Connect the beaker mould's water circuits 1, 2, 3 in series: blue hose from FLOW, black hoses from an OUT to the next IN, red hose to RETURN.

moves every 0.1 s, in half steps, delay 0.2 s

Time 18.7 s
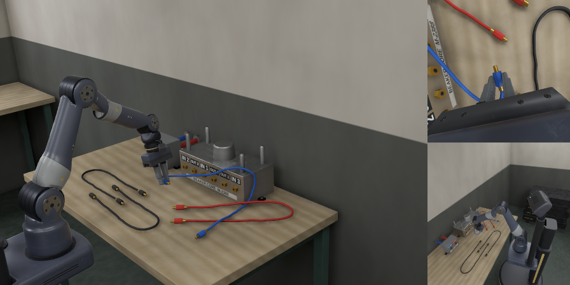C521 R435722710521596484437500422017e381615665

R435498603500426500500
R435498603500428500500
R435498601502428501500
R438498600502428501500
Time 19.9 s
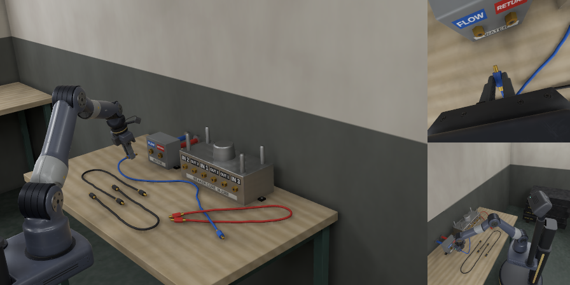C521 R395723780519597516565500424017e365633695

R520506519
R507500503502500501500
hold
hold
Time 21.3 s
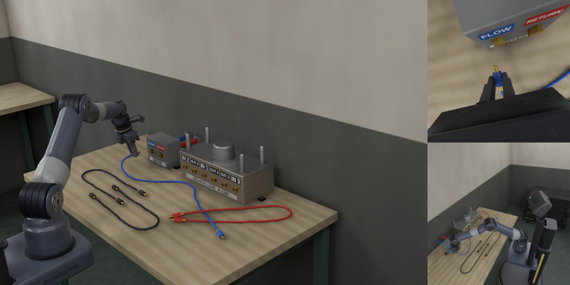C521 R398725787519597517566500425017e367638699

R529496499
R524498499
R522498500
R518502503
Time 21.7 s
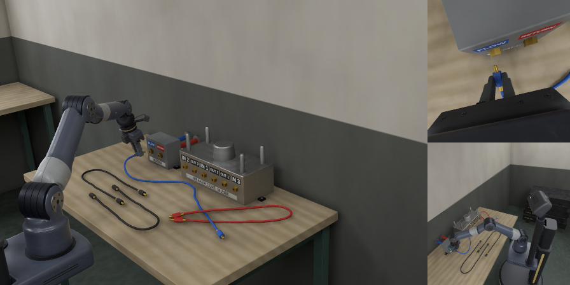C521 R404724787519597517566500425017e370641700

R515506506
R512504507
R510498507
hold
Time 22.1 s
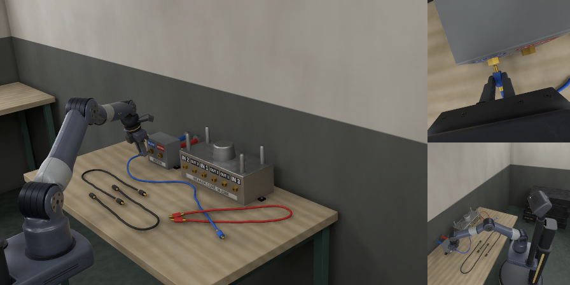C521 R407725788519597517566500425017e372643701

hold
R513496510503500497500
R522496516504500495500
R526494522507500494500
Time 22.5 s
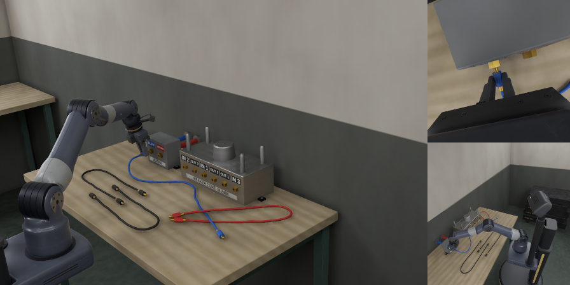C521 R408726789519597516566500425017e372645702

R527494522
R527492522509500495500
hold
hold
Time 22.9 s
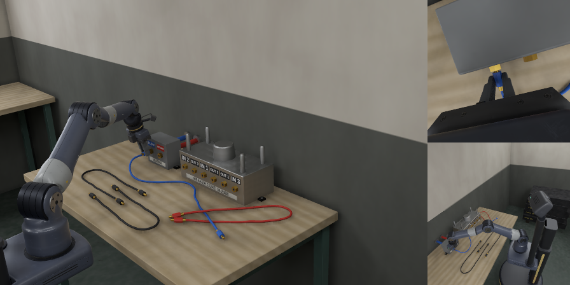C521 R410726790519597515566499424017e373648703

R508496506506500496500
R497498497503500499500
R496500494
R498500495502500501500
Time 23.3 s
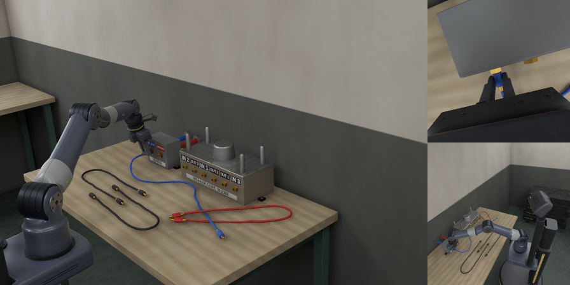C521 R410726791519597516566499424017e374648703

hold
hold
R499498497 B500500500
hold
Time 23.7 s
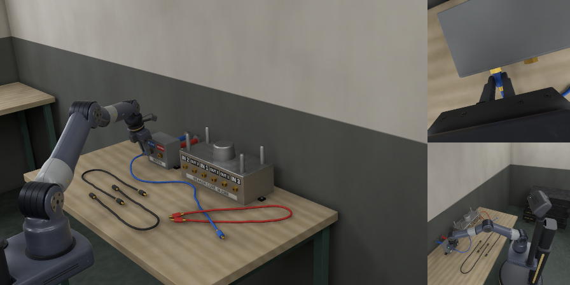C521 R410726791519597517566500425017e373647703

hold
hold
R499498497500500500519
hold
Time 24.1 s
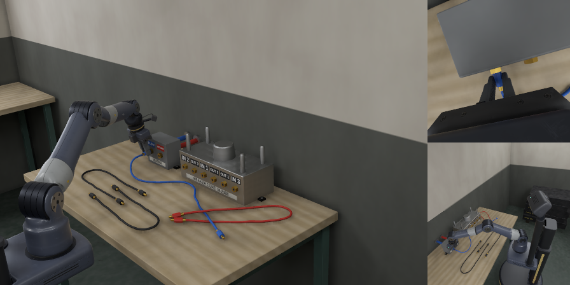C521 R410726791519597517566500425017e373647703

hold
hold
R502496496
R496478494
